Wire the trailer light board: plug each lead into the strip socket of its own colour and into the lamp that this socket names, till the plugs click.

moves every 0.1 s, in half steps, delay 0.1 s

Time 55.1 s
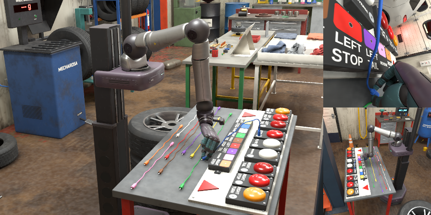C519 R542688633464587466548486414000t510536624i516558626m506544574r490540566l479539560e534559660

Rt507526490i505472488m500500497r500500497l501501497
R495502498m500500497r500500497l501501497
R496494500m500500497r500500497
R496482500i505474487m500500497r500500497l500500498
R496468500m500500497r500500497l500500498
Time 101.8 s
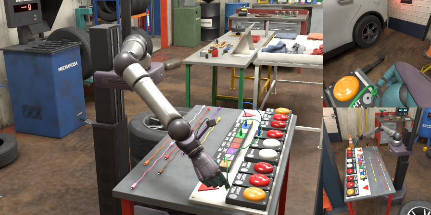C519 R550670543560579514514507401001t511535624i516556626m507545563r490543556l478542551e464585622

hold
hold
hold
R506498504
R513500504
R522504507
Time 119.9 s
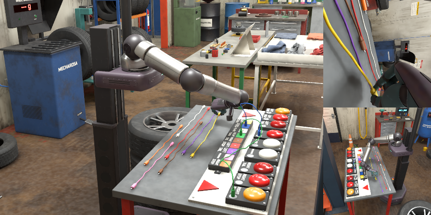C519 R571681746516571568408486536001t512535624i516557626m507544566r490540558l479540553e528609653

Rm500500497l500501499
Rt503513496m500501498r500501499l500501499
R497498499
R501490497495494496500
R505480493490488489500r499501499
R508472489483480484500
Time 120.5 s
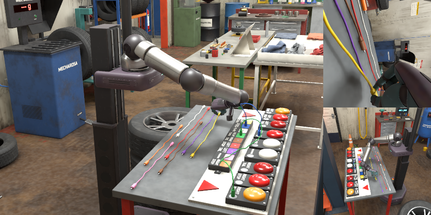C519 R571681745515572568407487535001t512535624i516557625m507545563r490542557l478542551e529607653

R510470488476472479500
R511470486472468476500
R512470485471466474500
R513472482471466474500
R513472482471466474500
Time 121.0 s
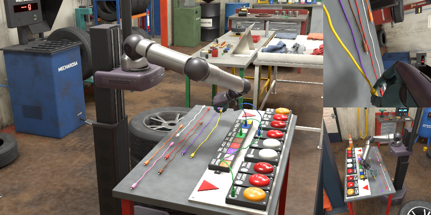C519 R573676742515580558402506517001t512535624i516557626m507545563r490542556l478542551e535594657

R516472478469466475500
R516472478469464475500
R517474476469464475500
R517476476470466473500t502513496
R518476473470466473500
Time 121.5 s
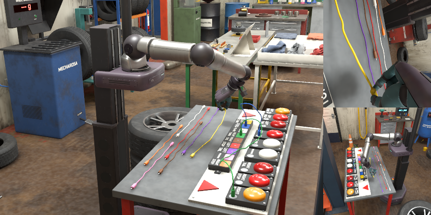C519 R577671738517588544403524489001t512535624i516557626m507545563r490542556l478542551e540580663

R518476473471466474500
R519476472471466474500
R519478472471466474500
R519478472470466473500
R519478470470464473500
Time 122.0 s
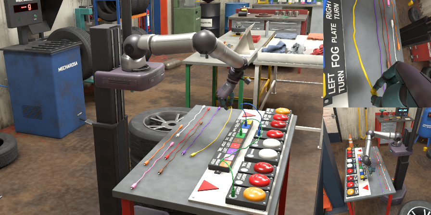C519 R582667732525592531415536462001t511536624i516557626m507545563r490542556l478542551e542568669

R519478470471464474500
R517478471469464475500
R517480471469466475500
R518482473470466473500
R518484473470466473500
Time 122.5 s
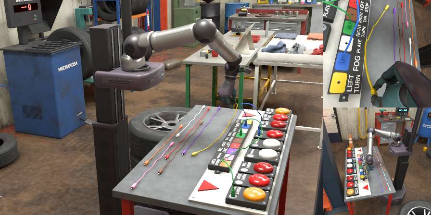C519 R586663726535592519435538435001t511536624i516557626m507545563r490542556l478542551e543559675

R518486473471466474500
R516488474471466474500
R516492474471466474500
R512496476470466473500
R513500478470466473500
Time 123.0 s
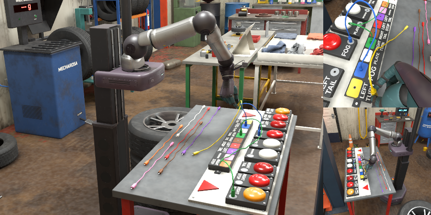C519 R591661720548587511459533415001t511536624i516557626m507545563r490542556l478542551e543552681

R512506480471466474500
R511512483471466474500
R510520484471464474500
R508528485471466474500
R507538487471466474500
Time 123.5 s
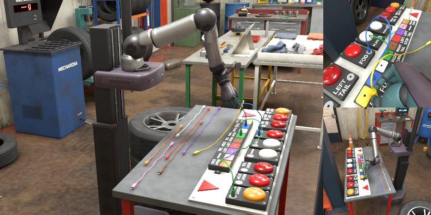C519 R594663716560579507487519403001t511536624i516557626m507545563r490542556l478542551e545552688

R506544490474468475500
R504542494479476481500t502514496i502488496r500501500
R501536497t502512496i502490496
R499522498
hold
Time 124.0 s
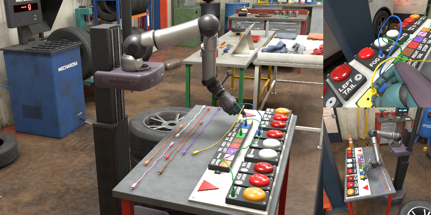C519 R596671715569572507505505400000t510536624i517558625m507545563r490543556l478542551e549560694

hold
hold
hold
R506500499503500501500
R514502502506500504500
R525504501509500504500
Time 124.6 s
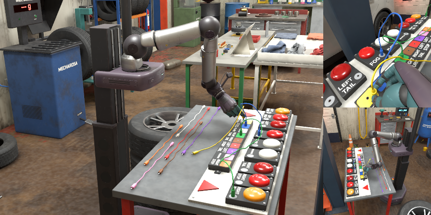C519 R596672715569572508506505400000t510536624i517558625m507545563r490543556l478542551e549561694

R530506502510500506500
R528508502510500506500
R521508503507500505500
R512508501
R504506500
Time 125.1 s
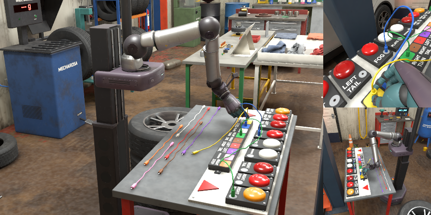C519 R602674716566574512505512401000t510536624i517558625m507545563r490543556l478542551e549561692

Rt504511497
hold
hold
R497498499501500502500
R497500499499500503500
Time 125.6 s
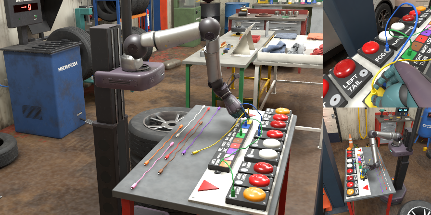C519 R602674716566574512505512401000t510536624i517558625m507545563r490543556l478542551e549562692

R497504499
R497512499
R498516501494500501500
R496516502491500500500e509528513
R496514502491500500500t504515495i501488496e508522516
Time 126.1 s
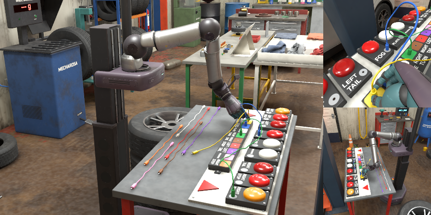C519 R602676716565575511505510401000t512536624i517557625m507545563r490543556l478542551e550563693

Rt503517494i501485495e505518506
Rt503520492i502483493
R496508500498500501500t503522491i503480491
Rt503524490i504477490
Ri503476490
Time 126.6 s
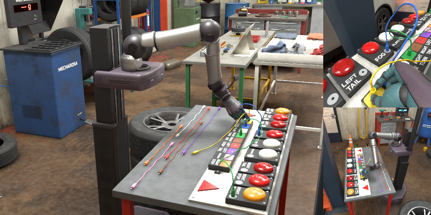C519 R602677716565575508505507400000t513537624i518558625m507545563r490543556l478542551e550565694

hold
hold
R496508500498500496500
R494510501495500494500
R494512501492500493500
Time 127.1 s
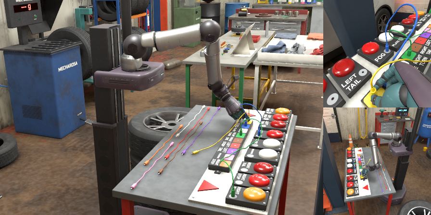C519 R602676716566575507505506400000t512537624i516557626m507545563r490543556l478542551e551565695

R495512503491500496500
hold
R496512500
hold
hold
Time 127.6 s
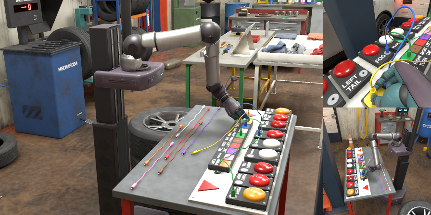C519 R602677716569573504505501400000t512537624i516557626m507545563r490543556l478542551e551567697

R497506499501498506500t501513496i502488496
R497502499499498512500t499500500i500499500
R499498498498500514500t500498500i500502500
R499492498498500514500t500496500i499504500
R498476496498500510500t501493500i499507499m500500502r500499502l500499501
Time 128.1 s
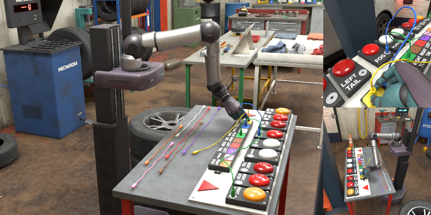C519 R602677716564576504505500400003t512534624i517559626m507545563r490543556l478542551e551565697

R496464497t502493500i499507499m500501504r500500504l500500503
R496468497t502496500i499504500m500499504r500499504l500499503
Rm499498507r500499503l501498505
Rr500497504l501498504
Rm500501504r500498504l500500503
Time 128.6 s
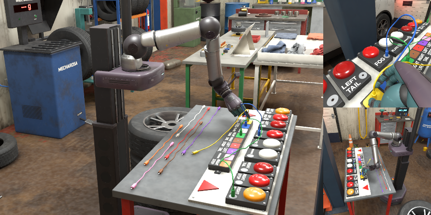C519 R602672716562579504506500400012t514528624i515567626m506543570r490541561l478540556e550561696

Rm500500502l500500502
Rm500500502r500500502l500500502
Rt500504501i500494500m500500502r500500502l501499502
R496498497m500500502
Rt500505500i500493500
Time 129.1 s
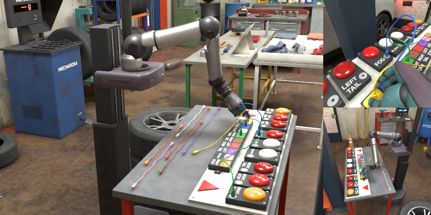C519 R602672716562579504506500400008t515530625i515562626m506544574r490540566l479539560e550561696

Rt501506500i501493500
R496498497t500506500i501493500
Rt500505500i501493500
Rt500502499i500497499
Rt500506498i501493498m500500499r500501499l500500499
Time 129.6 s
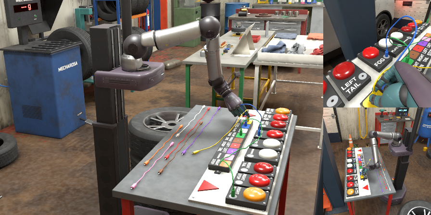C519 R602672715562579504506500400000t515535625i516555626m506543574r490540566l479539560e550561695

R497500499t501510496i502489496m500500497r500500497l500500498
R498502501t501511496l501500497
R497504504498500501500t501513496i502487495m500500497r500500497
R497508504496500500500t501512497i502488496m500500497r500500497l501501497
R497512504496500500500t501510497i502490496m500500497r500500497
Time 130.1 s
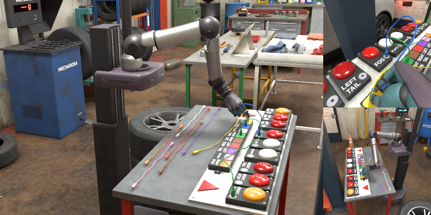C519 R602672716562579503506499400000t515536624i516554626m506544570r490540562l479539556e550561696

R497516504496500500500t501512497i502488496m500500497r500500497l500500498
R496520502496500500500t501513496i502487495m500500497r500500497l500500498
R496522502494500501500t500515495i502486494m500500497l500500498
R496526502i502485494m500500497r500501498l500501498
R495528503495500503500t499516494m500500497l500501498
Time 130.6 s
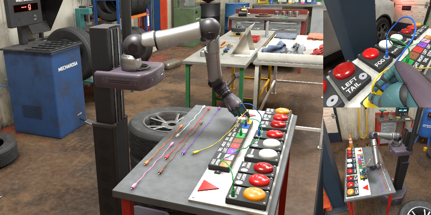C519 R602673716563578499505495400000t517536625i517553626m506544566r490540558l479540553e551563699

R496528500m500501498r500501499
Rt499512496i502488496r500501499l500501499
R496522502t498507498i501491497m500501501r499502500l500501500
Rm500500502r499501501l500500502
hold
Rm500499503r500500502l501499502
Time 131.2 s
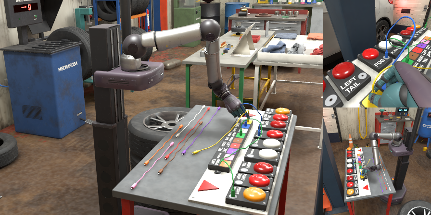C519 R602674716563578498505493400000t518537624i516555626m506544566r490542559l478541553e551565700

R496520502t498506498i501493498m500500502
R496508502505500504500t499502499i500498499m500500499r500500499l500500499
R496494500509500504500t500499500i500501500
R497492499511500503500t500497500i499503500
R496492497512498501500t500494500i499505500
R496494497509498500500t499489500i499512499m500500502r500499503l500500502
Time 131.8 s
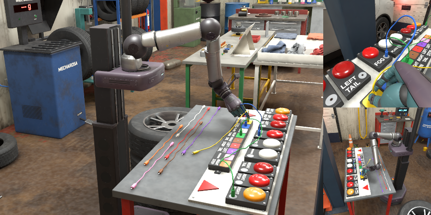C519 R602674716562579501505498400002t518534624i516558626m507544565r490542558l478541553e550563697

R493494499t498494500i499512498m500501504r500498503l500500503
R481484498i499506499m500500504r500499506l501499503
R464470496i500500501m500501504l501500502
R444448495t499500500i500498501m500500502l500500502
R428432494m500500502r500500502l500500502
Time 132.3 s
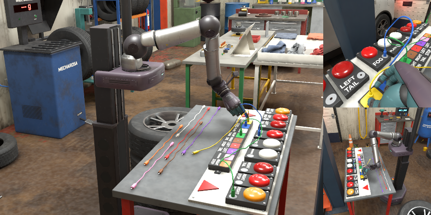C519 R598670716562579504506500400014t516528624i515567626m507545570r490540564l478540556e549558695

R415428496m500500502r500500502
R409432497l501500501
R413448497m499500502l501500501
R424464496
R450480499m500499501l500499501
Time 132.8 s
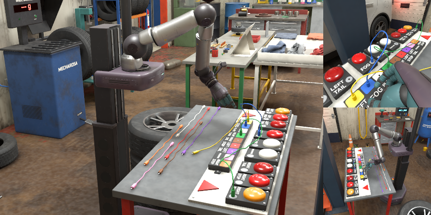C519 R581658715562579504506500400013t515527624i515566626m506544573r490540566l479540558e544546694

R472490498m500499501
hold
hold
hold
R488498490496498506500
R479498481494496514500e491490487
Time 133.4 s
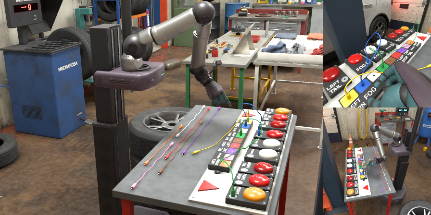C519 R578656715562579504506500400013t515527624i515566626m506544574r490540566l478539559e543544694

R470498468488494524500e486482478
R466498459483490533500
R462500448482488539500
R456504440481488541500
R451508431479488542500
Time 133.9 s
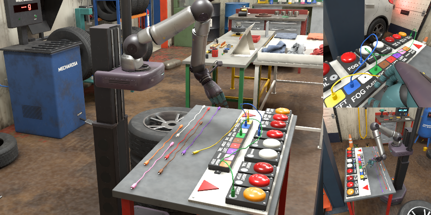C519 R571657708545589499512492401013t515527624i515566626m506544574r490540566l478539559e540540689

R448510425479488542500
R446512420479488542500
R445514414479488542500
R443518410479488542500
R441522407479486542500
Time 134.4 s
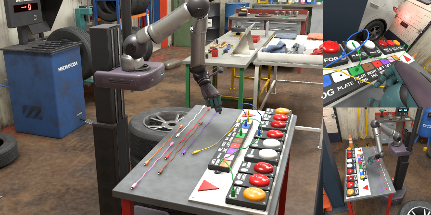C519 R561660692518598488524483404013t515527624i515566626m506544574r490540566l478539559e536536684

R441524407479486542500e493508470
R441524407479488542500
R442526408479488542500
R445528409479488542500
R446530413479488542500
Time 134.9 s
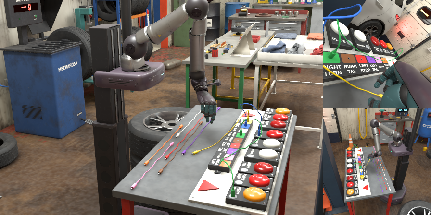C519 R548665673491596474539479410013t515527624i515566626m506544574r490540566l478539559e536539679

R450532415478488540500
R453534421478486540500
R456534426478486540500
R460536435479486542500
R465536444479488542500e529560499
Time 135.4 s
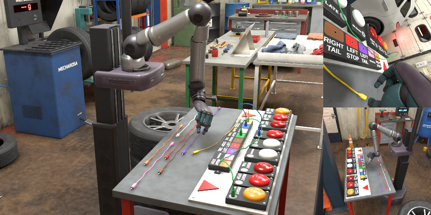C519 R538671656468585458553480417013t515527624i515566626m506544574r490540566l478539559e540547678

R472536454479488542500
R478536462480488540500
R485534474483490533500
R489528483488492524500
R492520493
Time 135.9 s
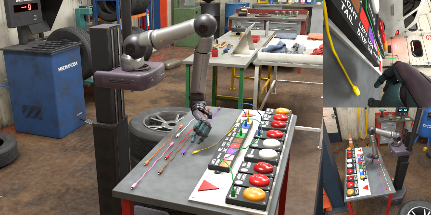C519 R533678647451567445564485424013t515527624i515566626m506544574r490540566l478539559e545559680

R496510497496498506500
hold
hold
hold
hold
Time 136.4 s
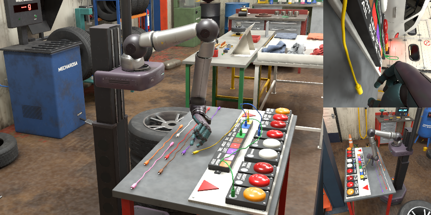C519 R532679647449564443565486426013t515527624i515566626m506544574r490540566l478539559e546562680

hold
R498514501
R500530500
R500542500
R500544500
R500536500
R500526500
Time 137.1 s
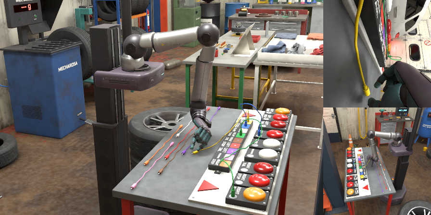C519 R533686647448564443565486426013t515527624i515566626m506544574r490540566l478539559e548569681

R498516501
hold
R497504499
hold
Rt504499501
Rt505499501
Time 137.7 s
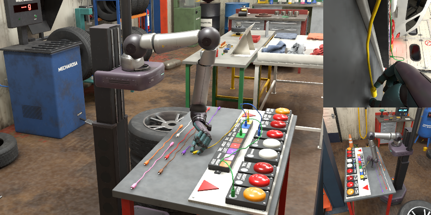C519 R533688647448564443565486426012t512528624i515566626m506544574r490540566l478539559e548571681

R496506497t503504501i500494500
R496512497t503505500
R496514497t503506500i500494500
R497512499t505506500i501494500
Ri501494500
Rt506506500i501493499
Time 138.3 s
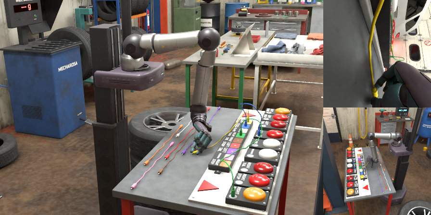C519 R533689647448563442565485426003t510534624i515560627m506543574r490540566l478539559e548572681

Rt505506500i501491499
Rt505506498i501491497
R495504498t506515495i503482493m500500498r500500498l501500498
R495496498t507524490i505473487m500500497r500500497
R494484501t507525490i506471486m500500497l501501497
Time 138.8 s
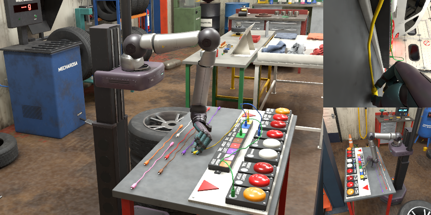C519 R533689647449563442565485426000t511537624i516558626m506544572r490540564l479539558e548571681

R494470501m500500497r500500497
R496460500t505522492i504476490m500500497r500500497l501500498
R497460499t505515495i503484494m500500497r500500497l500500498
R497468499t504512496i502487495m500500497r500500497l500500498
Rm500500497l500500498
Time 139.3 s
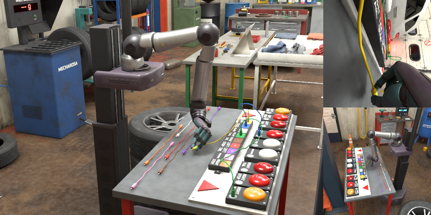C519 R533682647449564443565486426000t511535624i516557626m506544568r490540560l479540554e547565681

Rm500500497r500501497l500501498
Rt504514496i502488496m500500497l500501498
hold
Rm500501498r500501499l500501499
hold
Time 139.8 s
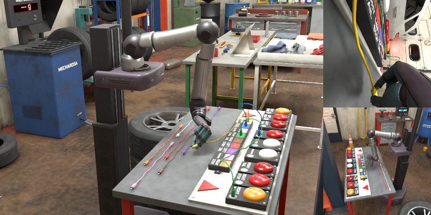C519 R533681647449564443565486426001t512535624i516557626m506544564r490541557l478541552e547564681

R501496502
R505486511504502494500t502513496i502487495m500500499r500501499
R517472525508504485500
R531456547516506474500
R544448569521508467500e472420498
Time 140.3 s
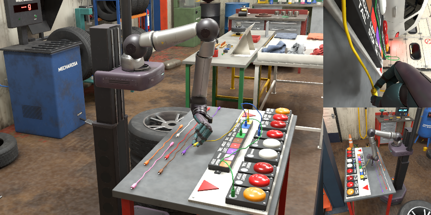C519 R535678650452569446563485424001t511535624i516557626m506545563r490542556l478542551e545559681

R557444590524508463500e471418506
R565444601524508463500e473426514
R571446608523508466500e478436523
R574448610521508467500e482446527
R577452611520506469500
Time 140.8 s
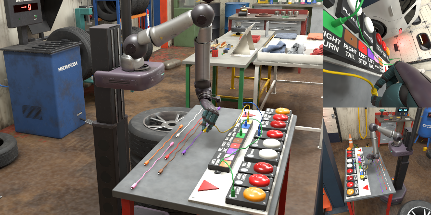C519 R549668670469586461555483418001t511535624i516557626m506545563r490542556l478542551e540544684

R577454611519506470500
R579456610518506473500
R579456610518506473500
R581458609518506473500
R582458608518506473500
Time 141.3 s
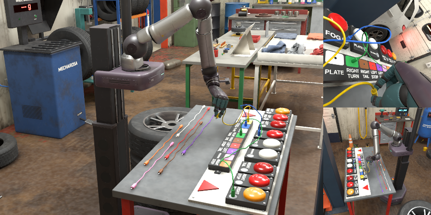C519 R566660693485595473548483414001t511535624i516557626m506545563r490542556l478542551e539538691

R585460605518506473500
R587460604518506473500
R589462603519508472500
R591462599519508472500
R594464596520508469500
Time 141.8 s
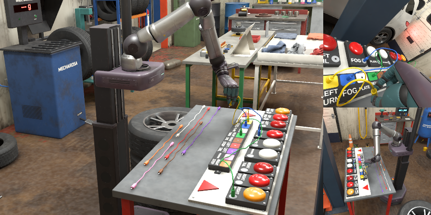C519 R585652715502599485540485410001t511535624i516557626m506545563r490542556l478542551e540537699

R597466594519506468500e514520531
R602470589521506467500
R604474586522508464500t503514496r499501499
R608486580525508460500i502488496
R607500573526510460500t503516495i503485495
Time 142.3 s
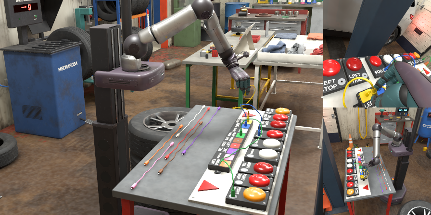C519 R607647734524597499533490406001t511535624i516557626m506545563r490543556l478542551e543542706

R602522563527510457500t503519493i503482493
R594546553527510457500t503521492i503480492
R579576540527508457500t505523491i504478490
R563598531526508458500t507525490i505475489
R543604518521506467500t507526489i505474488
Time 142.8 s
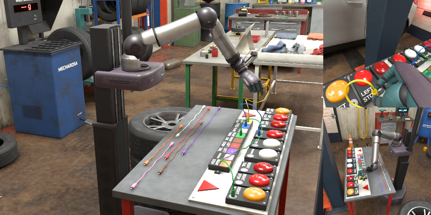C519 R627656745551585513525500403000t509536624i516556626m506545563r490543556l478542551e549556713

R526596511515504477500
R513576504509502487500t508526489
R504554500
R502532499t510522492i504478490
Rt509514496i502484494l500500499
